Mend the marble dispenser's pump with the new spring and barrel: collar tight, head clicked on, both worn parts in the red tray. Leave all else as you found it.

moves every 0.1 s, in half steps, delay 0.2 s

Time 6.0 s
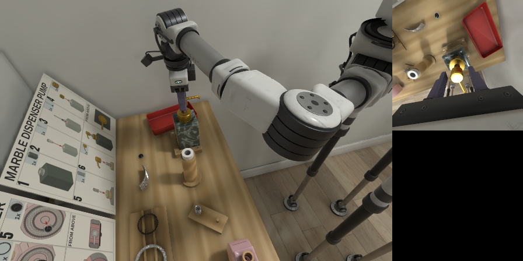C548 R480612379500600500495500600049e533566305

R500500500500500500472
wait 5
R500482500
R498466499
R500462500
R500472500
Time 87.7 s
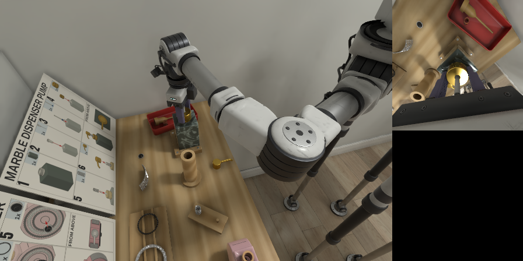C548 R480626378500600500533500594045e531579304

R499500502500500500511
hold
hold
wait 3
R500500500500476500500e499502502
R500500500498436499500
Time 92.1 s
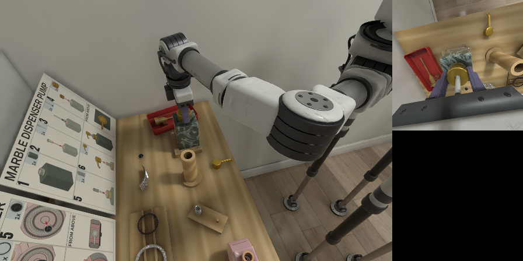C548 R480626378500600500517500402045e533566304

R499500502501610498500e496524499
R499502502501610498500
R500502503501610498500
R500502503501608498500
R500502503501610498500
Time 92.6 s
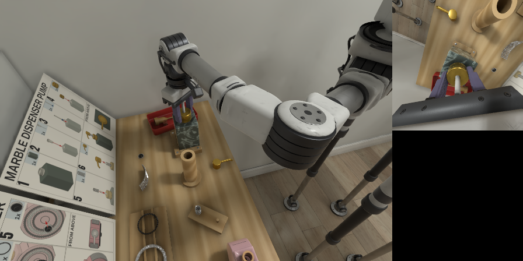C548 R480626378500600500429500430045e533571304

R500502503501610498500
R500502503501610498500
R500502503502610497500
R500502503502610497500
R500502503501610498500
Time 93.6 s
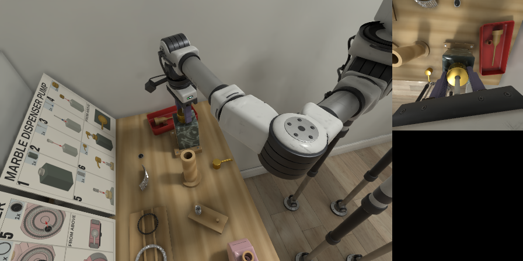C548 R480626378499600500459500591045e532577304

R499500502501576498500
R499500502500550500500
hold
hold
R500500500500504500500
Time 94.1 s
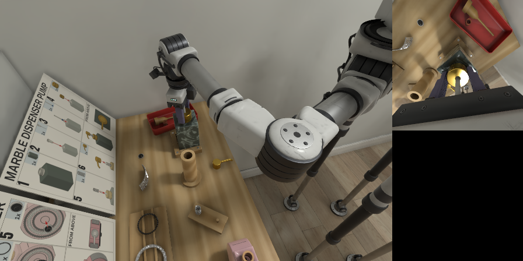C548 R480626378500600500529500596045e531580304

hold
hold
R500500500500504500515
hold
hold
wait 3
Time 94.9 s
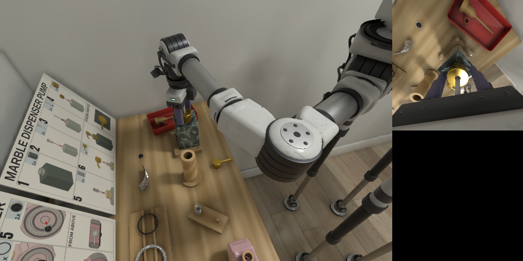C548 R480626378500600500533500595060e531580304

hold
hold
R500464500
R500428500500498500500e503440505
R500404497500488500500e509412507
R501406493500472500474e512426504
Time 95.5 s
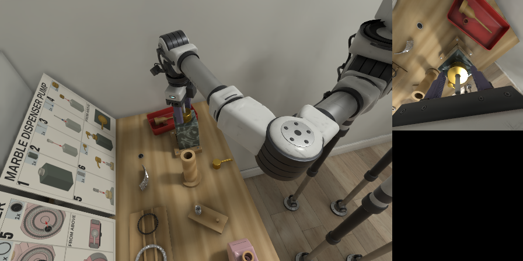C548 R480622378500600500533500594060e531579304

R502428481500446500500e519446495
R506456467500422500500e524464486
R510484455498408499500e531476476
R512500449498406499500e537484468
R511514447500406500500e540484468
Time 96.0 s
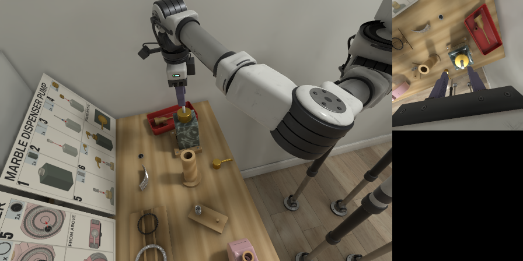C548 R481604374500600500490500600039e535563304

R511518447500406500500
R511518447499406502500
R511518447497406500500
R511518447500408500500
R511518447500408500500
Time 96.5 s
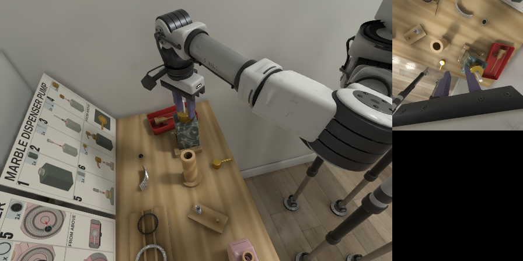C548 R483608360500600500420500559034e545559296

R511518447500406500500
R512518449500406500500
R512518449500406500500e536498480
R511518447498406499500e531516476
R511518447500406500500e532512479
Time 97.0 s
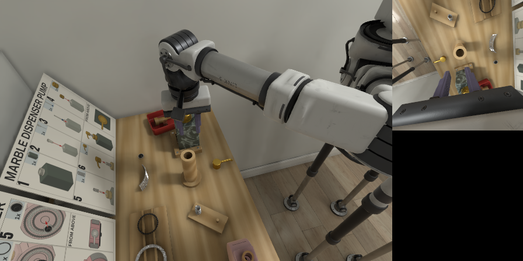C548 R486613347500600500402500481034e556555290

R511520447500406500500e536498483
R511518447500406500500
R511518447498406499500
R509520449498406499500e530510485
R510524452497406500500e528524481
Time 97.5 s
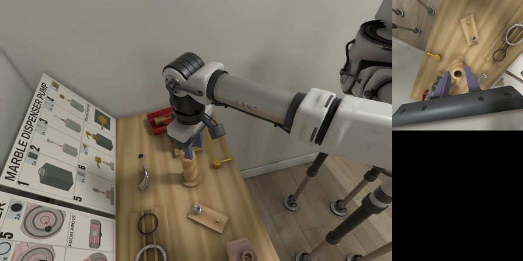C548 R488617333500600501448501414034e564556285

R510530455500406500500
R509536459500406500500
R507544468500406500500
R506550477497408500500
R504552485497408500500
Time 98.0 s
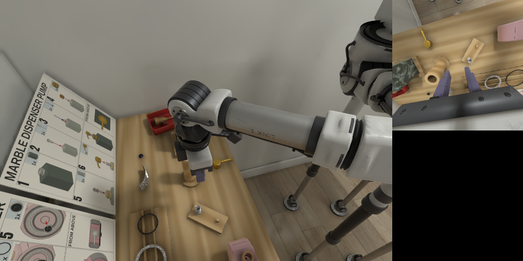C548 R491625322500600501529501404034e571558282

R502554491498406499500
R501554496500408500500
R500552500500416500500
R502536501499446502500
R500518500
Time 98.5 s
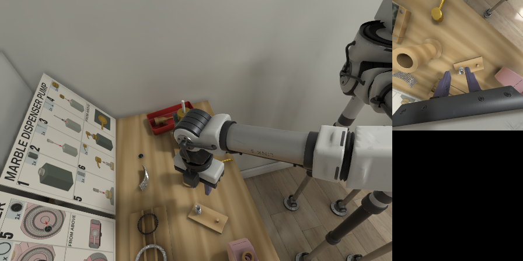C548 R491638319500600500590500455034e572558281

R500506500
hold
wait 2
R500500500
hold
hold
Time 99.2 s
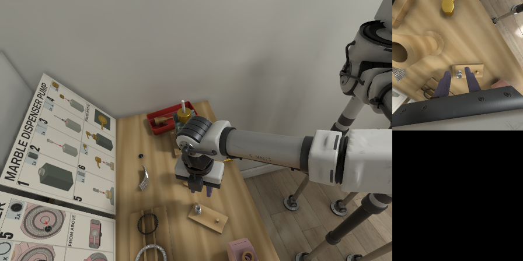C548 R491642319500600500595500470034e571559282

R494514485
R488528470501500498500
R486536463
R487536465
R492538478
R496540492
R498534499
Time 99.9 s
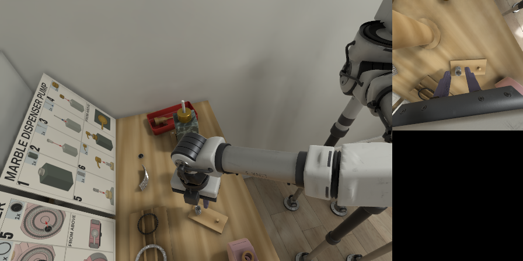C548 R488649312500600501595500470034e570564281

R500524500
R500512500
hold
hold
R500500500500500500479
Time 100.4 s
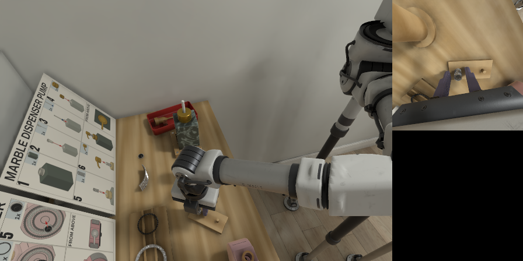C548 R488656311500600501595500470034e568568280

hold
hold
hold
hold
hold
R500500500500500500495
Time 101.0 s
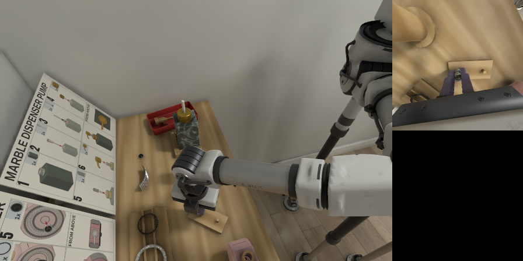C548 R488656311500600501596500470016e568568280

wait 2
R500464500500508500500
R500428500500522500500
R500398500500550500500e522462502
R501394506500576500500
R496396525500590500500
R491406547501592498500
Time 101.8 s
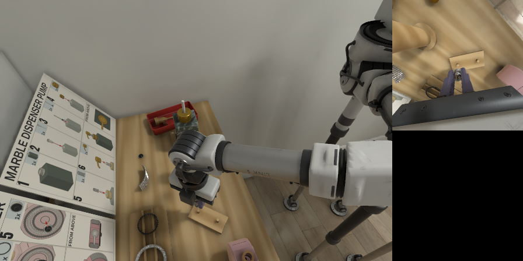C548 R488641311500600500586500448016e571562281

R489424573501594498500
R487444591501594498500
R487456601500592500500
R484458605502592501500
R486460603503592500500
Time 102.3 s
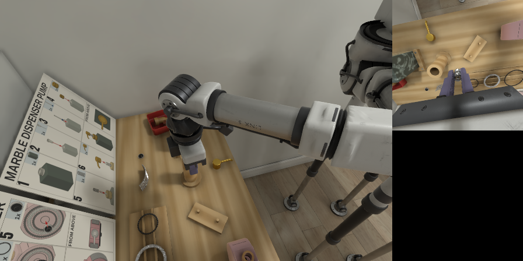C548 R486621328501600500520500402016e567556284

R486460603501592498500
R484462605500592500500
R484460605502594501500
R486462603503592500500
R487462601501590498500
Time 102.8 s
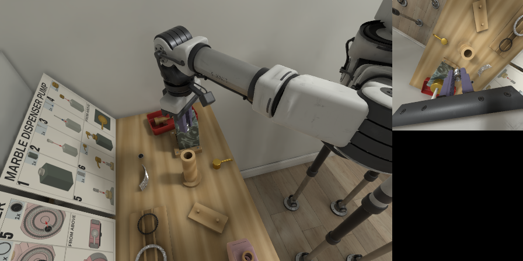C548 R483611354500600499442500419016e552555292

R487466591500580500500
R489472575500566500500
R494484546502540501500
R497494520502516501500
R499500504
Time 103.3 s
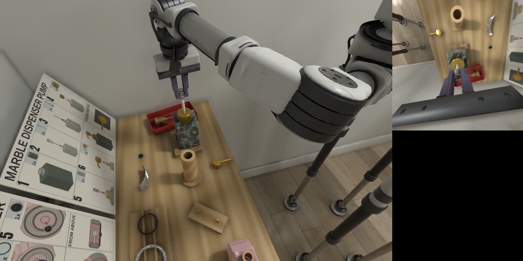C548 R480602377500600499403500475016e537556305

R499502502
hold
hold
hold
R500514500
R502528501
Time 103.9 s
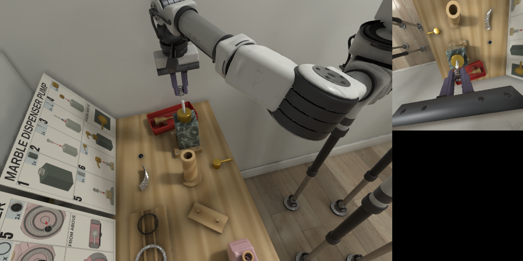C548 R480602378500600500403500478016e535556307

R502536501
R500532500
R500534500
R500536500
R501538498
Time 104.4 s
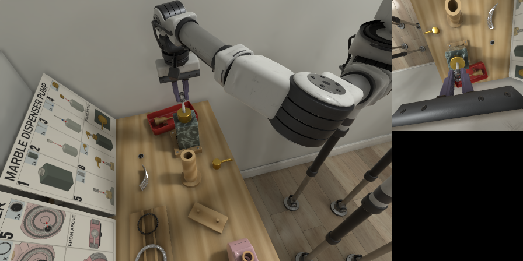C548 R480609378500600500403500477016e535559306

R501538498
R500532500
R502524501
hold
R500504500
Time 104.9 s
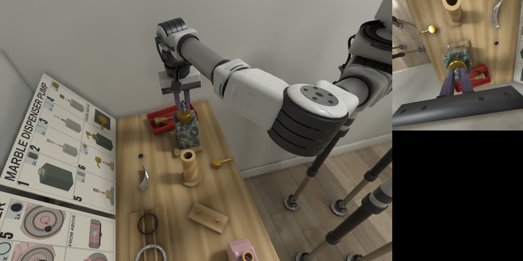C548 R480618378500600500403500477016e534563305

hold
hold
hold
R500500500500500500516
hold
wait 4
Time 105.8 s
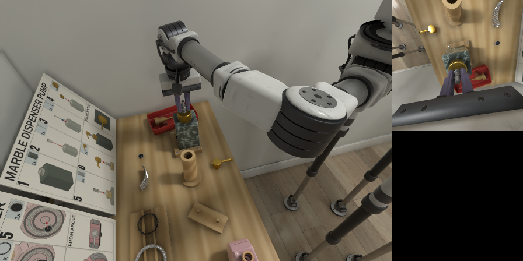C548 R480619378500600500403500477016e534564305

hold
hold
R500466500
R500432500500506500500
R505410494500530500500
R514416485500556500513
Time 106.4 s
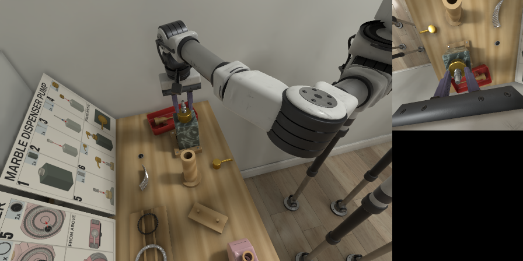C548 R480617378500600500403500477032e534563305

R533462465500570500500
R549516447501576498500
R555556439500576497500
R553568442500576500500
R553574445500576500500
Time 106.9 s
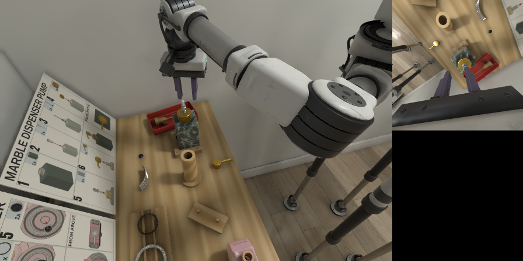C548 R486604372500600500403500523032e540561300

R553574445501576498500
R551576448500576497500
R546580455500576500500
R536588464500576500500
R525594474500574500500
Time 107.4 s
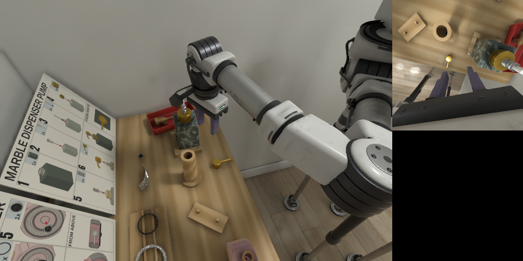C548 R499623357500600500439500579045e554576285

R513588487500562500500e523556490
R507574495500546500500e508544499
R503548500500524500500e500524503
R501524498e503514500
R498504499500500500500
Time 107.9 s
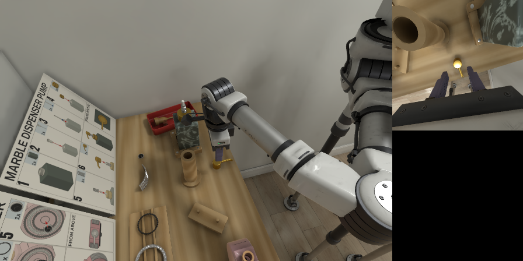C548 R505644352500600500492500600045e562591281

hold
R499502502
hold
hold
hold
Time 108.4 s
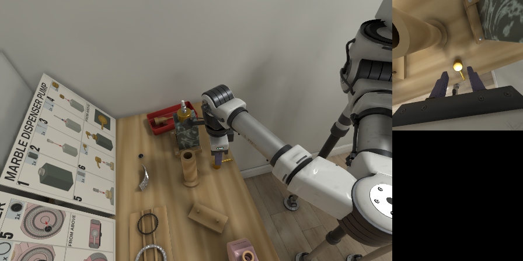C548 R505648351500600500495500600045e562592281

R500524500
R500546500
R502552501
R502542501
R500532500
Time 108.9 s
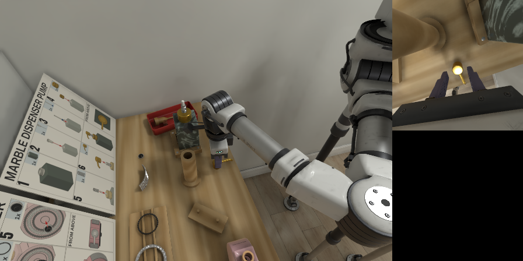C548 R505654351500600500495500600045e562594281

R500524500
R499514502
hold
R500500500
R500500500500500500460
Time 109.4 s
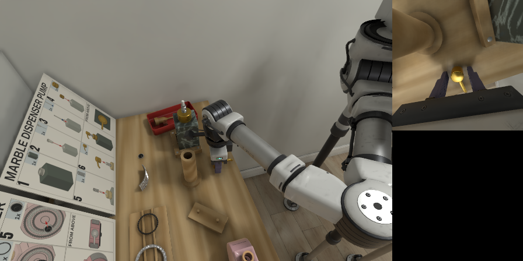C548 R504660352500600500495500600045e563598282

R500500500500500500460
R500500500500500500460
hold
R500500500500500500462
hold
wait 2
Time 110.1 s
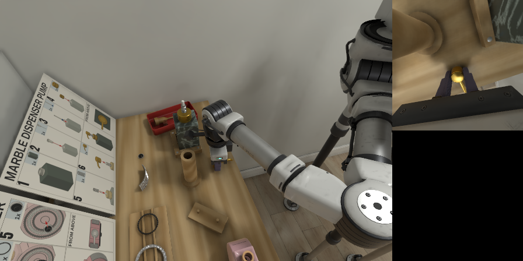C548 R504660352500600500495500600027e563598282

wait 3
R500462500
R500424500e498470496
R500394500
R498388499
R495384503
R490386510
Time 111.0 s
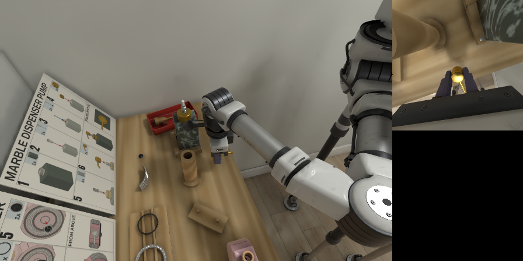C548 R505647352500600500495500600027e562592281

R475394526e462426523
R458406544500502500500e448412538
R443420560500504500500e431422553
R434432568
R431440573500502500500
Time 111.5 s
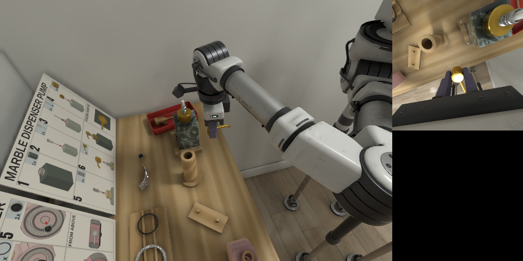C548 R500620357500600500495500600027e555574285

R431446573500502500500
R440460564
R452480551499502502500
R472498529
R489506511
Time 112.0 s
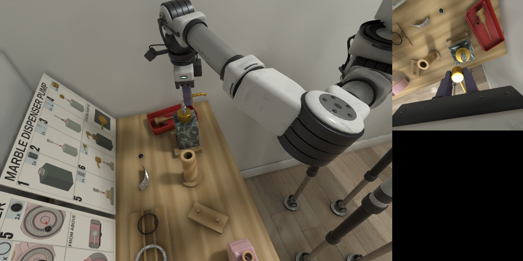C548 R484605375501600500498500600027e536563302

R498506499502500501500
hold
hold
hold
hold
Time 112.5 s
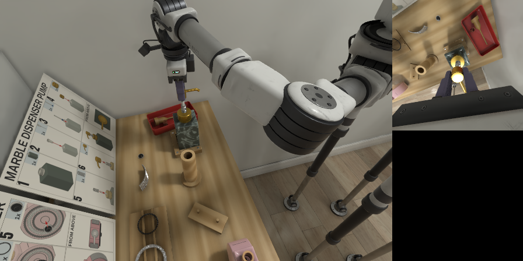C548 R480605378500600500498500600027e533563306

R500510500
R500518503
R500520503
R500516500
R500512500
R500510500
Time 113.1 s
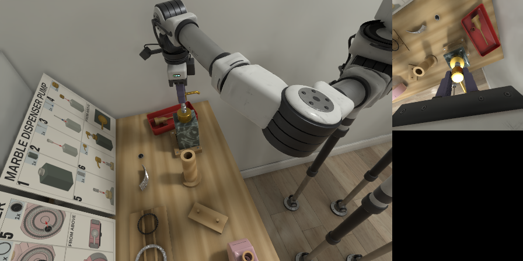C548 R480608379500600500498500600027e533564306

R500506500
hold
hold
hold
R500512500
R500522500
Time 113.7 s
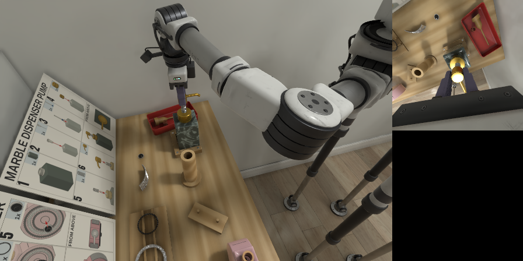C548 R480610378500600500498500600027e533565305

R500524500
R500518500
R499518502
hold
hold
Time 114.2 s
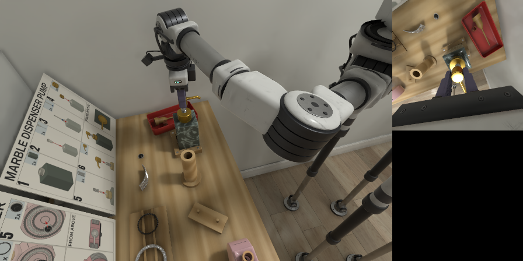C548 R480612378499600500498500600027e533567305

hold
R500504500
R500492500
R500478500
R500468500
R500472500
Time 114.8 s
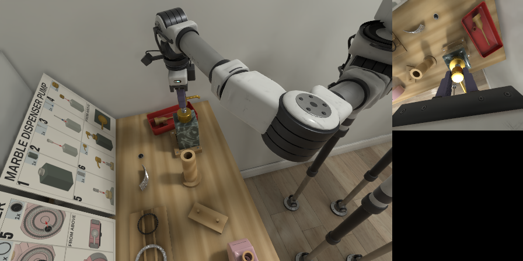C548 R480611379500600500498500600027e533566305

R500482500
R500492500
hold
hold
R500512500
R500528500
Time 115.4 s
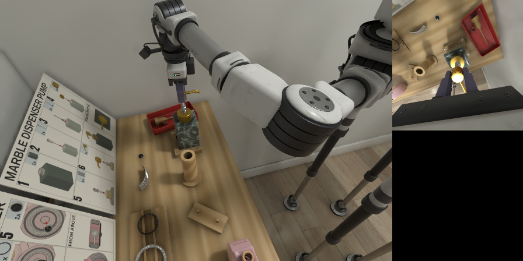C548 R480607378500600500498500600027e533564306

R500532500
R500522500
hold
hold
hold
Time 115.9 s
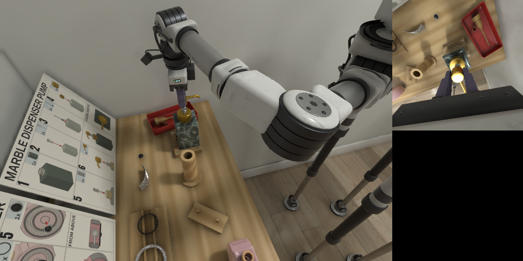C548 R480612379500600500499500600027e532566305

R500500500500500500528
hold
hold
hold
hold
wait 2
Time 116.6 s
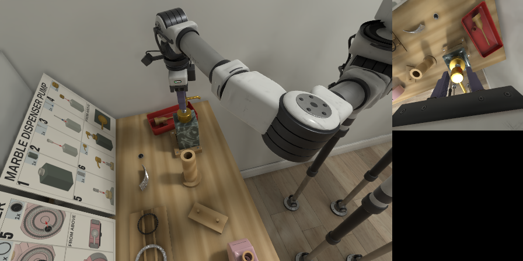C548 R480612379500600500498500600048e533567305

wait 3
R500470500
R503438500500500500540
R514416498500500500540
R531414496500500500540
R542412495500500500540
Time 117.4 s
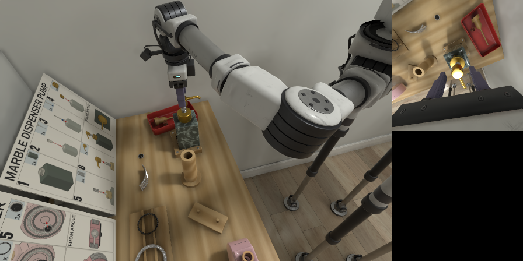C548 R480606378500600500498500600055e533564306

R548414494500500500540
R542428495498500499540
R534446496500500497530
R517470498501500498500
hold
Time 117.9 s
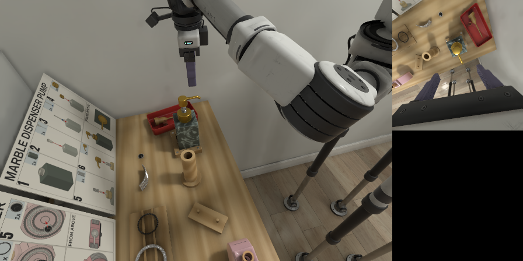C548 R490585377499600500499500600094e538553305

R500500500
hold
hold
hold
hold
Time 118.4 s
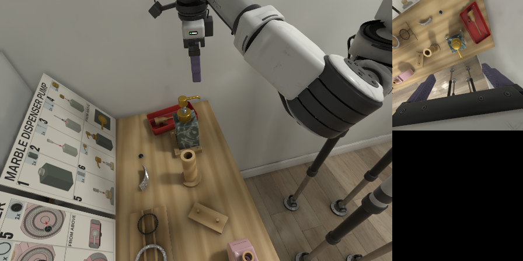C548 R492581377500600500499500600110e539552304

hold
hold
hold
hold
hold
